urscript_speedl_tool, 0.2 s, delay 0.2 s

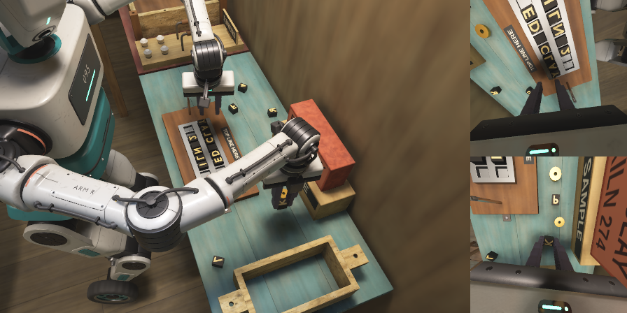R 139 777 410, 1 100 0, 98 -1 20, 25. L -55 757 697, -2 97 26, -100 0 -9, 33. Base. Camera 845, 2 82 57, 100 -3 0

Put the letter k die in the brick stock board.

speedl(in_tool([0.198, -0.177, -0.045, -0.01, -0.01, -0.19]), a=5) # right
rq_move(255) # right
speedl(in_tool([-0.261, -0.113, 0.065, 0.19, 0.19, 1.01]), a=5) # left
rq_move(189) # left
set_base([0.000, 0.000, 0.00])
